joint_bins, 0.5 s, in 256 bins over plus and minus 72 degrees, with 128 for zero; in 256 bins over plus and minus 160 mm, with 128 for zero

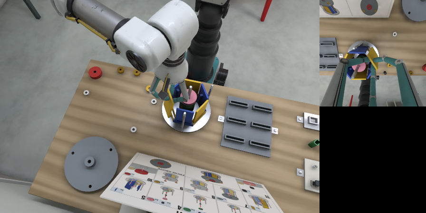R joints 100 28 -89 97 -85 93 3, 496 -16 140, 0 0 -100, -40 -92 0, 10, tips 0 -12 199, 7 4 196, -11 7 199. Torso joints 289. Camera 782 75 738, -37 -17 -91, -35 94 -3

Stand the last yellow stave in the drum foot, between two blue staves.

124 128 129 122 134 128 124 0 128 128 128 128 128 128 128 128 128 128
